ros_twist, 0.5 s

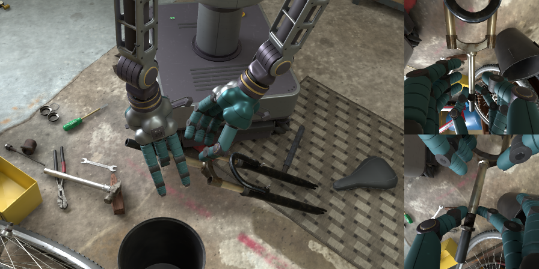R 568 -313 361, -5 15 -99, 98 19 -2, 19, tips 0 -24 232, 37 124 232, 0 24 235, -37 125 232. L 570 -180 370, 7 -50 -86, 99 -4 10, 52, tips 0 42 231, 37 -38 234, 0 -38 234, -37 -39 234. Camera 1372 -420 1402, -62 18 -76, 20 98 7

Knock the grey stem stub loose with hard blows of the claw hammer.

right_twist: {linear: {x: 0.000, y: 0.000, z: 0.000}, angular: {x: 0.00, y: 0.00, z: 0.00}}
right_gripper: {position: 0.004}
right_thumb: {thumb_x: 0.000, thumb_y: 0.000, thumb_z: 0.000}
right_index: {index_x: 0.000, index_y: 0.000, index_z: 0.000}
right_middle: {middle_x: 0.000, middle_y: 0.000, middle_z: 0.000}
right_ring: {ring_x: 0.000, ring_y: 0.000, ring_z: 0.000}
left_twist: {linear: {x: 0.010, y: -0.086, z: -0.123}, angular: {x: 0.00, y: 0.00, z: 0.00}}
left_gripper: {position: 0.049}
left_thumb: {thumb_x: 0.000, thumb_y: -0.001, thumb_z: 0.002}
left_index: {index_x: 0.000, index_y: -0.001, index_z: 0.000}
left_middle: {middle_x: 0.000, middle_y: -0.001, middle_z: 0.000}
left_ring: {ring_x: 0.000, ring_y: 0.002, ring_z: 0.000}
